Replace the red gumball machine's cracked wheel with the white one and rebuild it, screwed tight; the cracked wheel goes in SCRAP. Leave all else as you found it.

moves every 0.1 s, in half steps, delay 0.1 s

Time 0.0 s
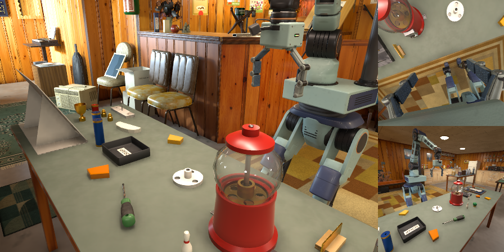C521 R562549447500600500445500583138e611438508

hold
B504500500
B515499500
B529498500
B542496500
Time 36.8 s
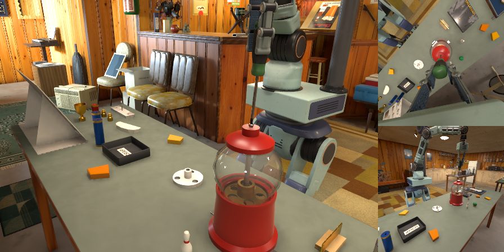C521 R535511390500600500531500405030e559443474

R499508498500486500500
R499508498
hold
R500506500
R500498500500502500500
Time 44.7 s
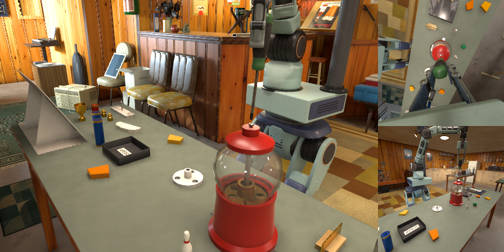C521 R534508390500600500450500413030e561443474

R499498502499612498500
R499500502499612498500
R499500504500612500500
R499500504500612500500
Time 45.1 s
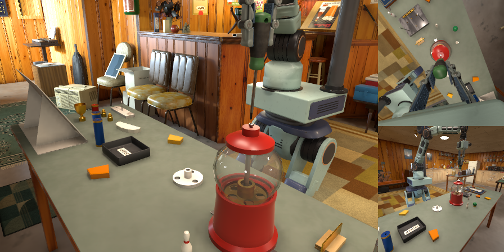C521 R534508390501600500402500480030e564442473

R501500502500612500500
R501500502500612500500
R501500502500612500500
R501498502498610501500
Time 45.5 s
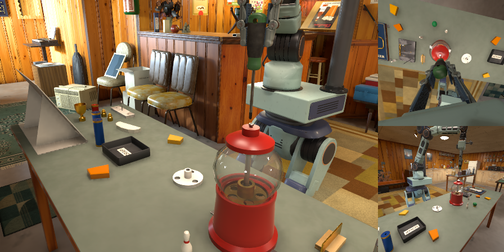C521 R534508391500600500420500561030e566442473

R499498502498610501500
R499500502500612500500
R501500502500612500500
R501500502500612500500
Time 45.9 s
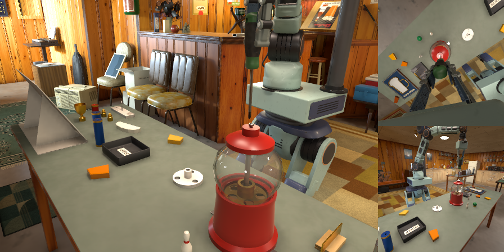C521 R534508391500600500493500600030e569441472

R501498502500610500500
R501498502500610500500
R500500500500608500500
R500500500498590501500
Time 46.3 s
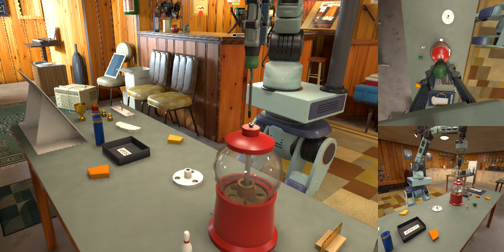C521 R534508392500600500570500572030e571441471

R502500499498568501500
R501500502500536500500
R501500502
R500500500500502500500
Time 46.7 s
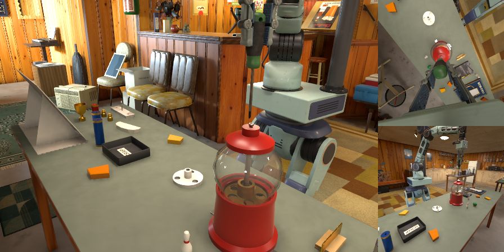C521 R534508392500600500593500537030e572441472

hold
hold
R502502491
R504504484
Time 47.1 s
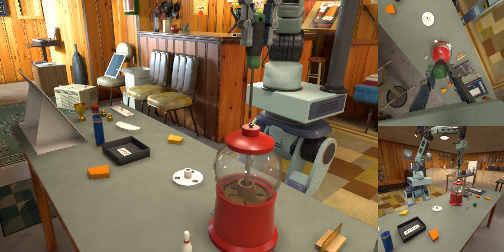C521 R534508391500600500593500537030e572441471

R505508488
R501510496
R500512500
R500512500500496500500
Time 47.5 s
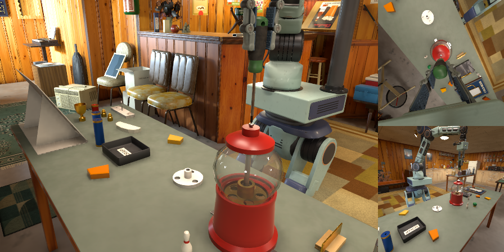C521 R535510390500600500593500537030e572442470

R500508500500474500500
R500506500500446500500
R498506501500418500500
R498506501500396500500
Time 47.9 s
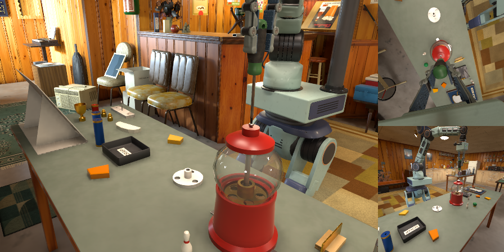C521 R535511390500600500573500568030e571442470

R498506499500388500500
R498506499500386500500
R499506498500384500500
R499506498500384500500
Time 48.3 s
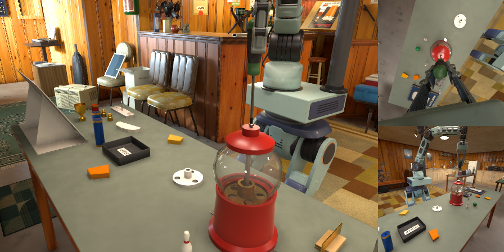C521 R535511390500600500496500600030e568442471

R499506498500386500500
R498506499500386500500
R498506499500386500500
R498506499500386500500
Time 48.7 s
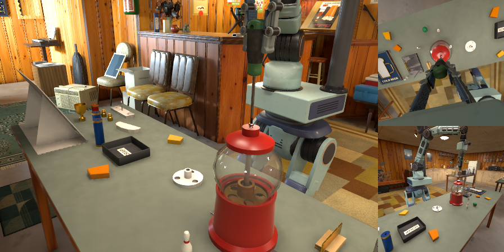C521 R535511390500600500422500563030e566442472

R499506498500384500500
R499508498500384500500
R499508498500384500500
R499506498500384500500
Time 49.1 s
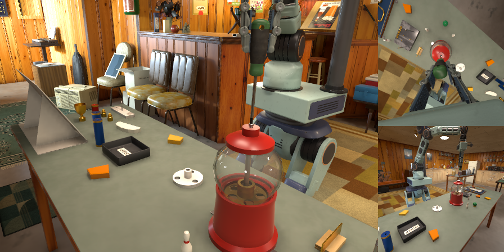C521 R534511390500600500402500481030e563443473

R499506498500386500500
R499506498500390500500
R499506498500408500500
R499508498500428500500
